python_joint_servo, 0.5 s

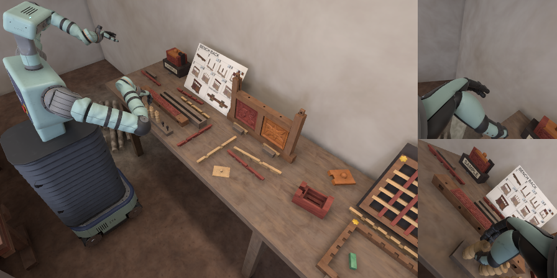R joints 54 43 -55 122 63 -113 112, 470 -102 88, 1 0 -100, 100 0 1, 19, tips 12 21 104, 20 53 106, 5 52 106. L joints 124 88 -125 129 52 -85 -152, 561 339 301, 84 -23 -50, -26 -96 0, 70, tips 13 2 104, 20 -80 105, 6 -80 105. Torso joints 213. Base. Camera -23 -1218 1001, 46 52 -72, 75 -66 0
right.servo_j([0.946, 0.757, -0.958, 2.130, 1.099, -1.970, 1.952])
right.gripper.move(0.019)
right.move_thumb(0.012, 0.021, 0.104)
right.move_index(0.020, 0.053, 0.106)
right.move_middle(0.005, 0.052, 0.106)
left.servo_j([2.170, 1.539, -2.174, 2.248, 0.904, -1.479, -2.656])
left.gripper.move(0.070)
left.move_thumb(0.013, 0.002, 0.104)
left.move_index(0.020, -0.080, 0.105)
left.move_middle(0.006, -0.080, 0.105)
torso.move(0.213)
base.move(0.000, 0.000, 0.000)

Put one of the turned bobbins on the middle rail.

right.servo_j([0.958, 0.759, -0.948, 2.141, 1.128, -1.996, 1.965])
right.gripper.move(0.003)
right.move_thumb(0.014, 0.030, 0.102)
right.move_index(0.020, 0.050, 0.104)
right.move_middle(0.005, 0.051, 0.104)
left.move_middle(0.006, -0.081, 0.105)
